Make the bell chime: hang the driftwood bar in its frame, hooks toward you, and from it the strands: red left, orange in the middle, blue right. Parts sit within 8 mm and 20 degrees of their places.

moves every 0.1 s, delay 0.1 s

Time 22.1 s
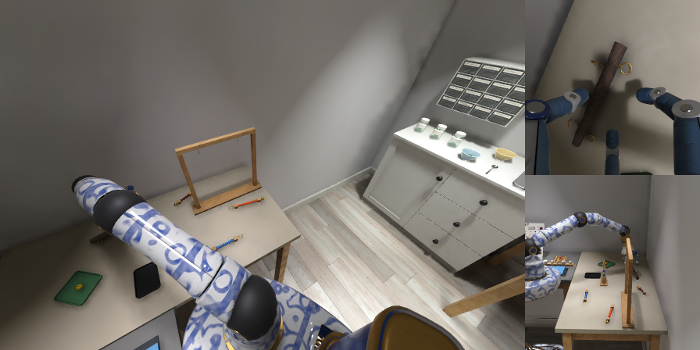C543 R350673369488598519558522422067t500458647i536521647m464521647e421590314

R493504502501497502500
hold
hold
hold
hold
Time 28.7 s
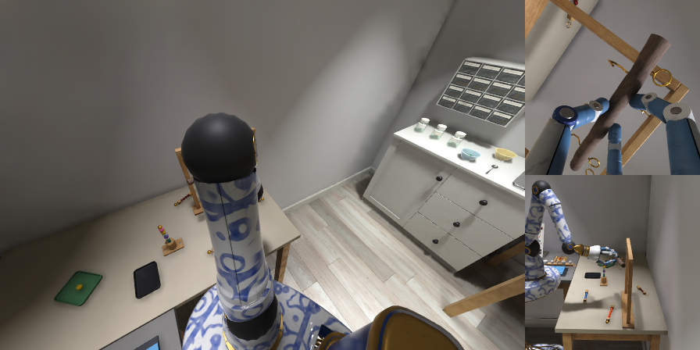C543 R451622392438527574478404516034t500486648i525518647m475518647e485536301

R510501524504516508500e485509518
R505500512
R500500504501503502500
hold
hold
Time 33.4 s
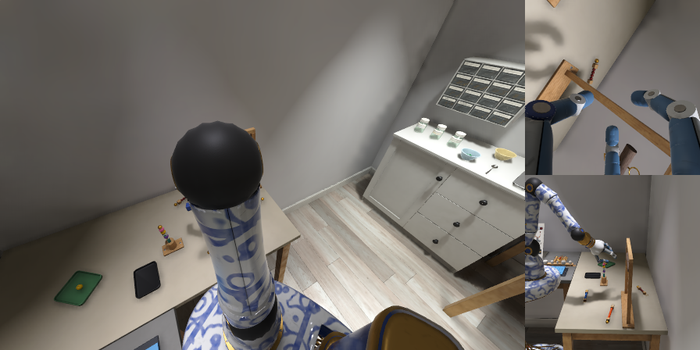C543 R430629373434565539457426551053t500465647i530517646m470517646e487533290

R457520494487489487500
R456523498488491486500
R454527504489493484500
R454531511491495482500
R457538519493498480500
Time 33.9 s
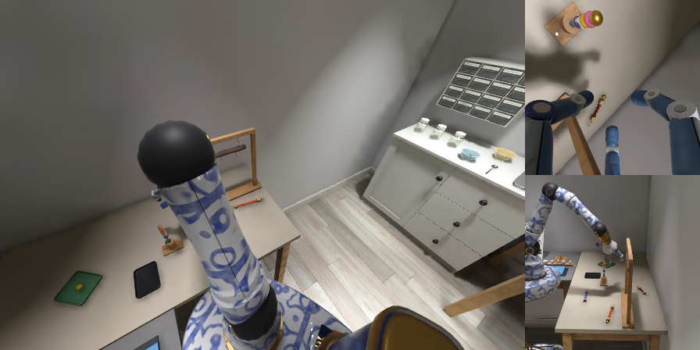C543 R407642372450586512431452555053t500465647i530517646m470517646e470539303

R462543527496500479500
R471545536498501479500
R480545543499502481500
R490542548499504485500
R496537550499504489500
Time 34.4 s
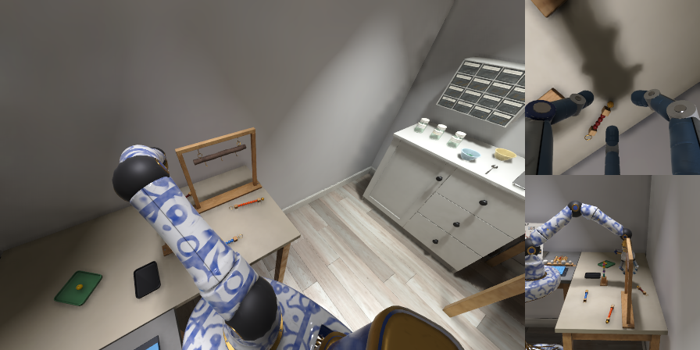C543 R393665388484599505420485558053t500465647i530517646m470517646e440565318

R500527544500504494500
R501518533501503498500
R501508518
R501502507
R501499502501500500500
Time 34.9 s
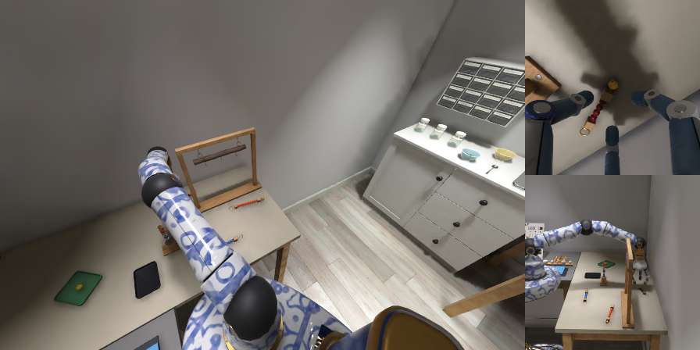C543 R393675405494600505422492562053t500465647i530517646m470517646e435591333

hold
R500499500
R500501500t500503500i498499500m502499500
R501510502500500501500t500505500i496498500m504498500
R502519504500499501500t500505500m504498500
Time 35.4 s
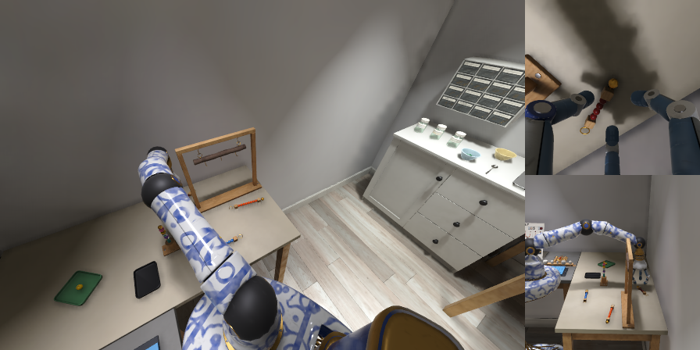C543 R393677405494600505422492562049t500468647i529516646m471516646e435592334

R502521503t500505500i496498500m504498500
R500518501501499501500t500505500i496498500m504498500
R500513500t500505500i496498500m504498500
R500509500t500505500i496498500m504498500
R500504501t500505500i496498500m504498500
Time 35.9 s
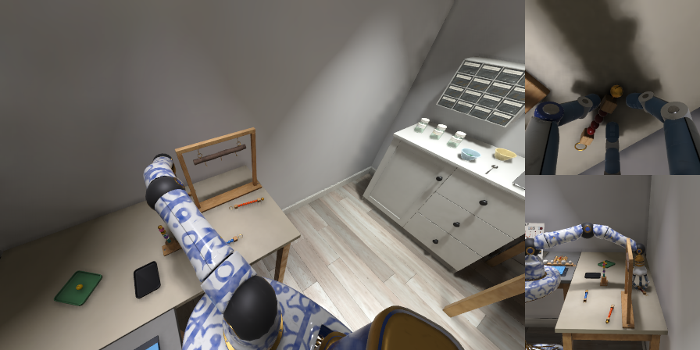C543 R393685406492600506421491561037t500475647i523514646m476513646e435595335

Rt500505500i496498500m504498500
R500500500t500505500i496498500m504498500
Rt500505500i496497500m504498500
Rt500505500i496497500m504498500
Rt500501500i496497500m504497500
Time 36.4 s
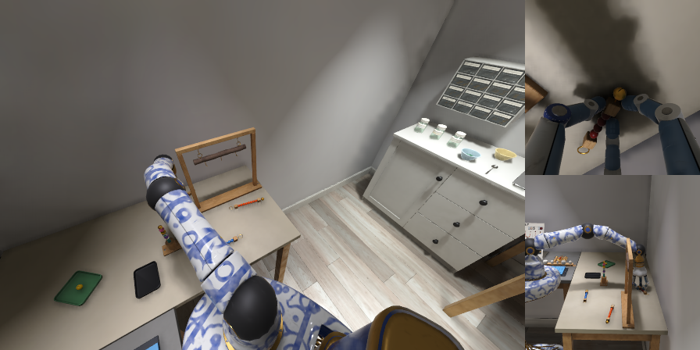C543 R393686406492600506421490561024t500482647i518511647m482511647e435596335

R501500500i496497500m504497500
Ri500499500m505497500
Rm505497499
Ri501500499m505496499
Rt500501499m505496499
Rm505496499
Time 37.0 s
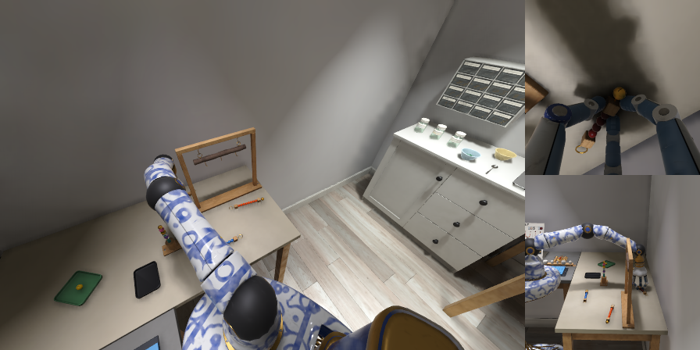C543 R394686406492600506421490561019t500481647i517510647m488508647e435596335

Rm505496499
Rm506496499
Rt500503499i498499499m503497498
Rt500507497i494497497m507495495
R500498499t500510496i490494495m510492493
R500487498500499500500t500510496m511492493
R501473494502498499500t500510496e496479488
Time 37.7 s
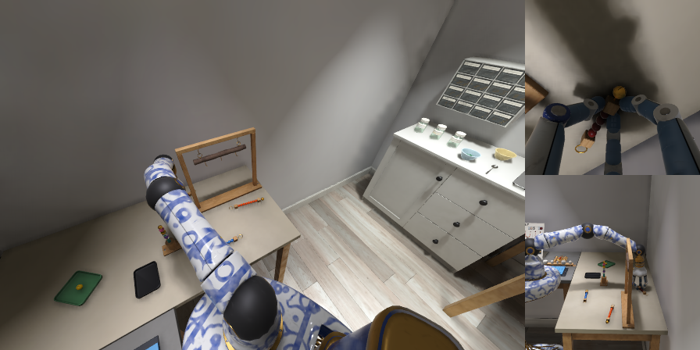C543 R394686406492600506421490561016t500481647i516509645m490507647e435595335

R505461483506494498500m510491494e493456470
R507453470511489496500
R509449462517485496500
R509451460521482496500
R507458466523480498500
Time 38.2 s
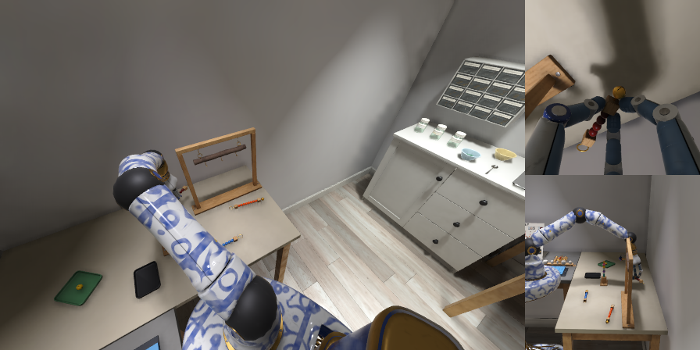C543 R396666396494598520413485547016t500481647i515509645m491507647e433571317

R505466474525479500500
R504476483526478502500
R503484488526478502500
R504491492525480502500i492494497m509490494
R506496493525481502500
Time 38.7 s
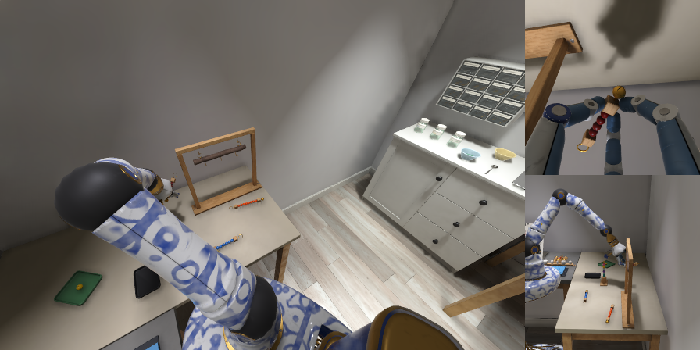C543 R398649385475577558404472496016t500481647i515509645m491507647e444549292

R509499493525483502500
R512500493526485501500
R514501492526488500500
R518502492526490500500
R523502493525492500500
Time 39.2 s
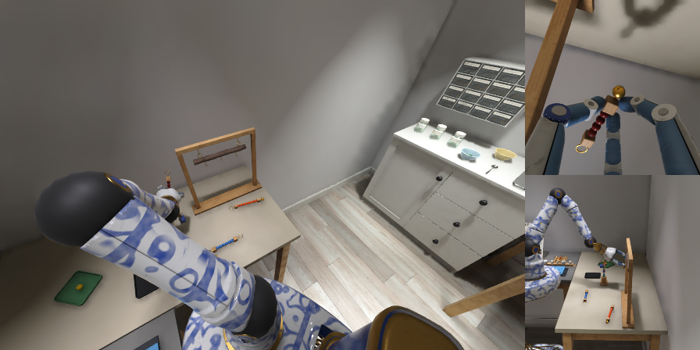C543 R402648382457550575410480462016t500481647i515508646m490507647e441550288

R527502494525494500500e466535505
R532502496525495501500
R538503499524497502500i493494496m508490494
R546503509521498503500
R553504519517498504500
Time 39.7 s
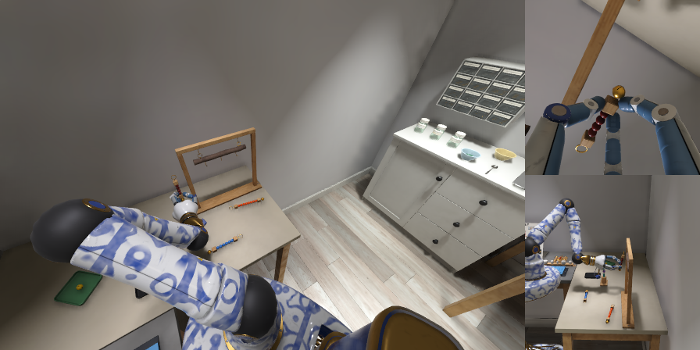C543 R417648379448515584415499447016t500481647i515508646m490507647e424569292

R556505530509498504500
R552505537503497504500
R541504533
R528503524499498501500
R514501512
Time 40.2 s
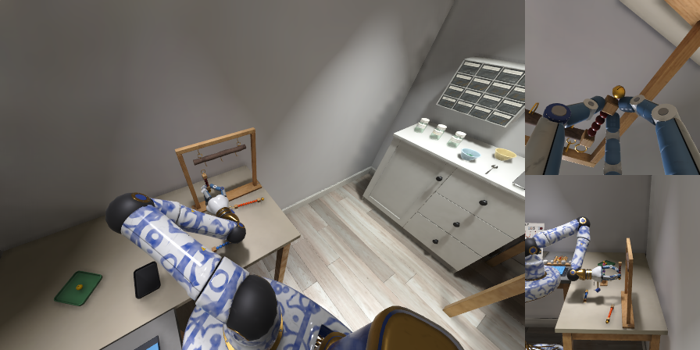C543 R443650393444500583417502444016t500481647i515508646m490506647e424594321

R505500505499500500500
hold
hold
R494500505501500502500t500511495i494494497m507490494
R489501511502500504500
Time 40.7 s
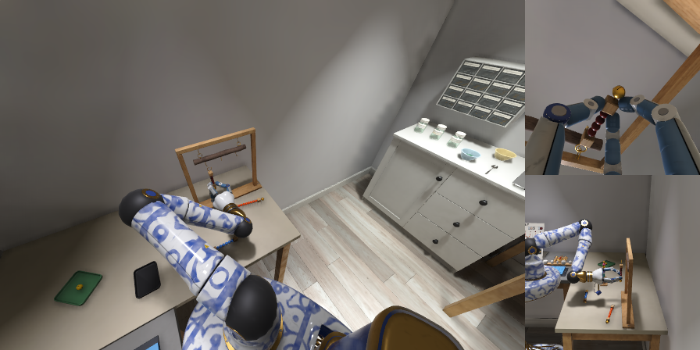C543 R445650395443501582418502443016t500481647i515508646m490506647e425594323

R489501513502500503500
R492501511
R496502508
R497504506
R497506505
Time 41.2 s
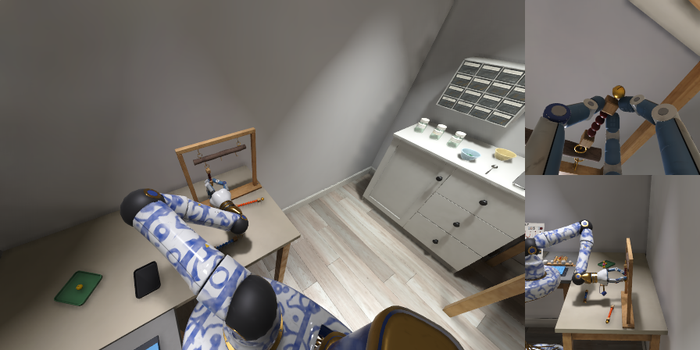C543 R441650401443497582418500443016t500481647i515508646m490506647e425595323

R498506504
R499506503
R499505502
hold
R500501500
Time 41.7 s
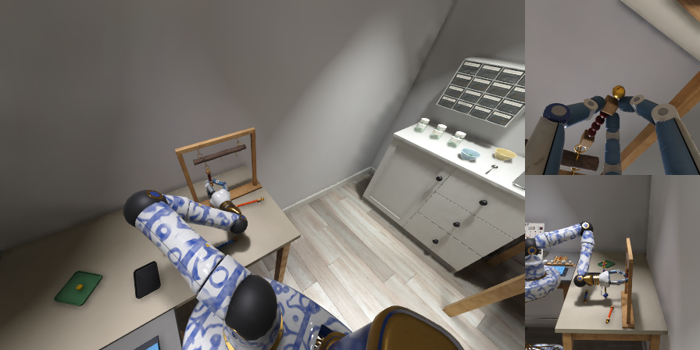C543 R440654403443497582418500443016t500481647i515508646m490506647e425597324

hold
Ri495494497
hold
Rt500509496i496495497m505493496
Rt500503499i499499499m502498499
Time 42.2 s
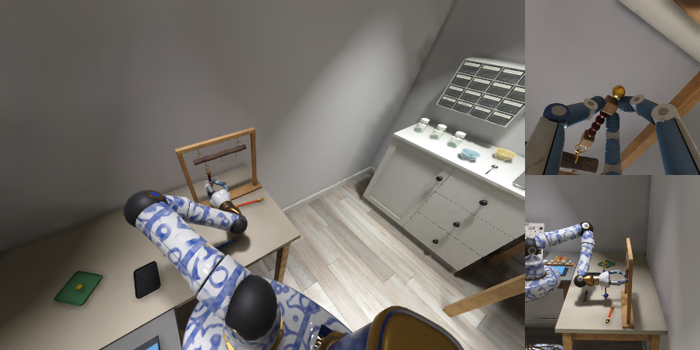C543 R440654403443497582418500443016t500481647i515508646m490506647e425597324

R500501499t500499500i500501500m499500500
Rt500499500i501501500m499500500
Rt500498500i502501500m498501500
R500500500t500498500m498501500
R499501499t500495499i505503500m493503499
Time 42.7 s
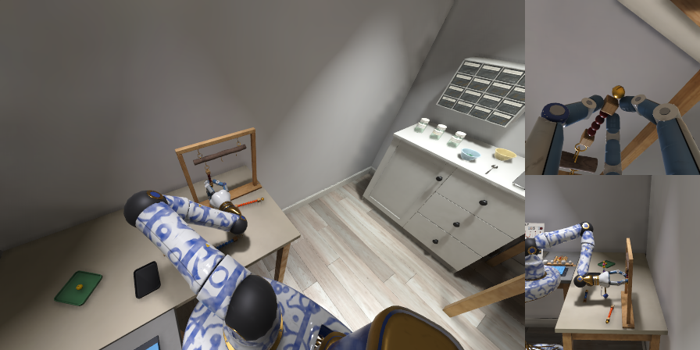C543 R440654403443497582418500443020t500478648i517509646m489507647e425598324

Rt500491499i509506500m486507499
Rt500487500i513508501m483509500
Rt500491500i510506501
Ri505503500
Rm497502500
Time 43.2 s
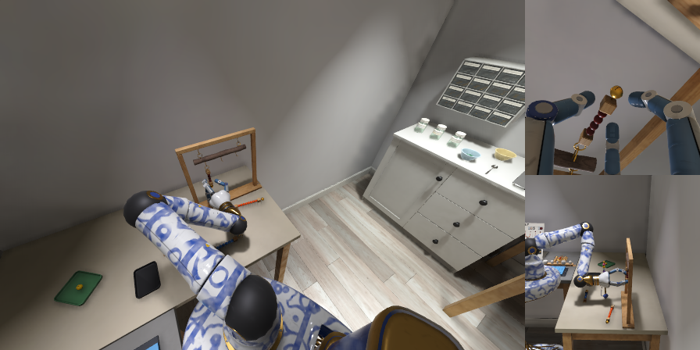C543 R440654402443497582418500443052t500465647i529517647m472516647e425598324

R501500499
R505500492t500501500
R511501484500500499500
R519504478498500491500
R524508477495500482500
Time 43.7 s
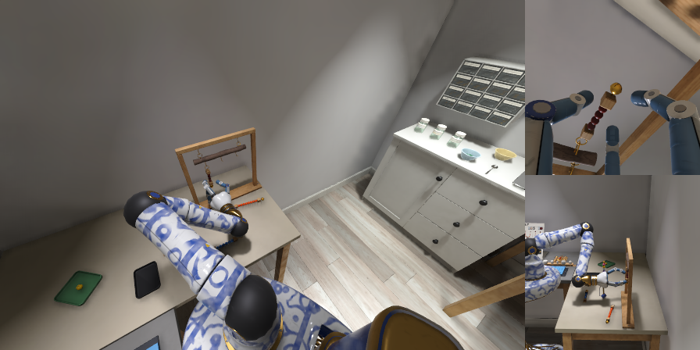C543 R443655398443498582418501443053t500465647i530517646m470518647e424599324

R523511481492498474500
R519513488490497470500
R515513495489495468500
R511511500488493468500
R508509503486490469500
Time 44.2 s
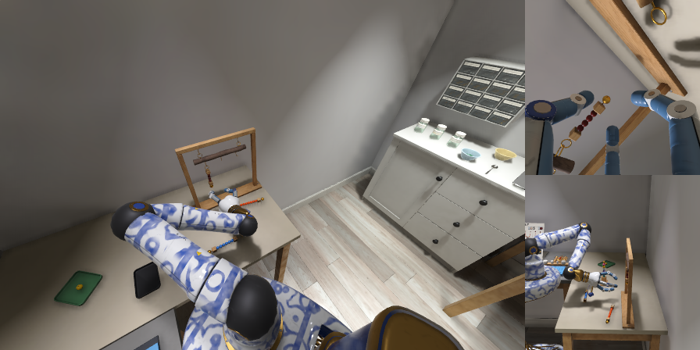C543 R452661391447534577427527438053t500465647i530517646m470518647e419601316

R506508505485489469500e491508484
R505507507485487470500e494512491
R505507507485485472500
R507508507485483473500
R508508506485481475500
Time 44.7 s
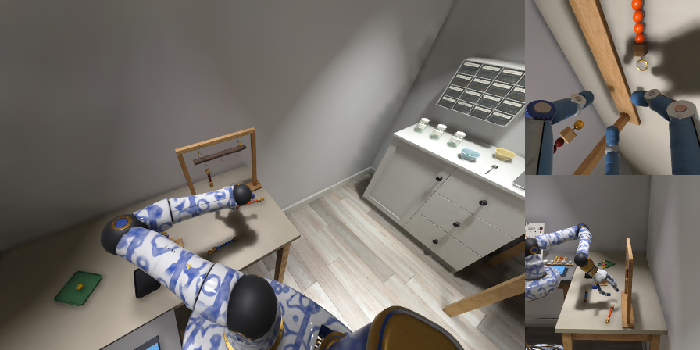C543 R457667393464579549467539414053t500465647i530517646m470518647e416606312

R509509505485479476500e507517517
R511510505484477478500e508518519
R512511505484476480500e511518522
R513511506484477482500
R511510505486481486500
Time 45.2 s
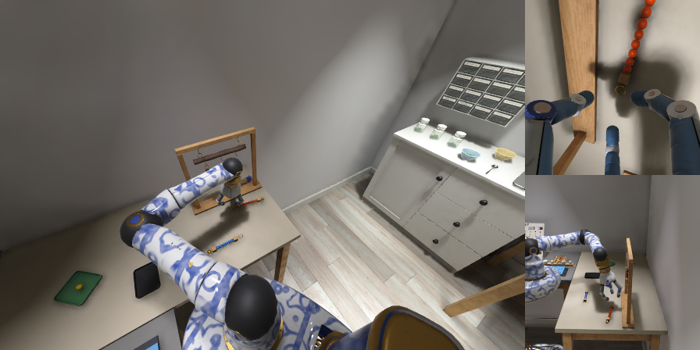C543 R462672395485597518512519403053t500465647i530517646m470518647e420612320

R508507505489485490500
R504503502494492494500
R502501501
hold
hold
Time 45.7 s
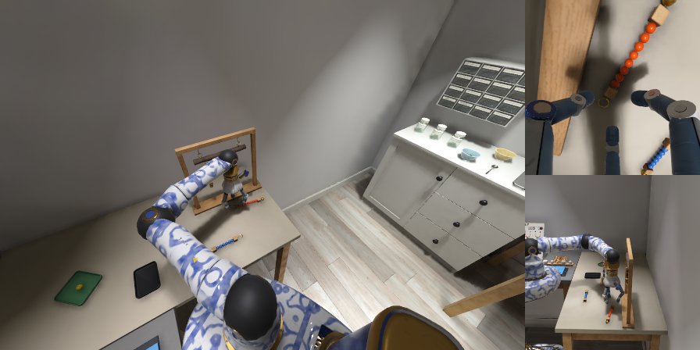C543 R467676396500600500535500406053t500465647i530517646m470518647e424616326

R500511500t500505500i496498500m504497500
R500521500e501513501
R501524500t500506500m504497500
R501520500t500505500i496498500m505498500
R500514499t500505500m505498500
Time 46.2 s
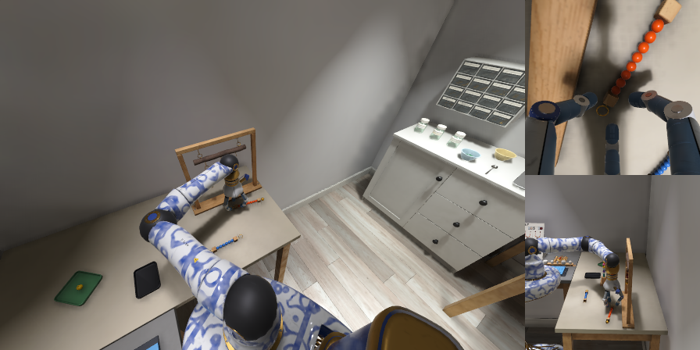C543 R467683396500600500534500406044t500471647i527515646m473515647e424621326

R500509500t500505500i496498500m505498500
R500505500t500505500i496498500m505497500
Rt500505500i496498500m504497500
Rt500505500i497498500m504497500
Rt500505500i497498500m504497500
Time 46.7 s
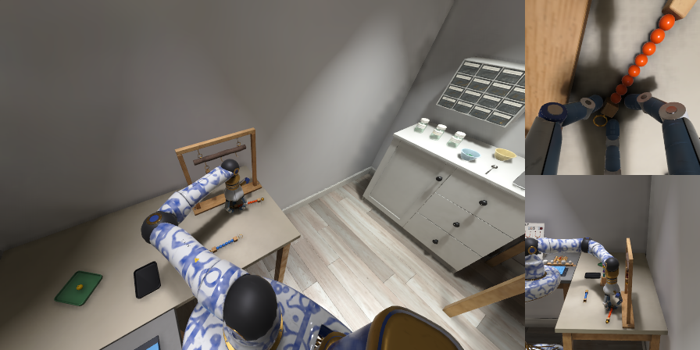C543 R467687396500600500534500406029t500479647i521512646m480512647e424622326

Rt500500499i497498501m505497500
R500501500t500499500i496498501m505497500
Ri496497500m505497500
Ri495497500m505497500
Ri495497500m505497500
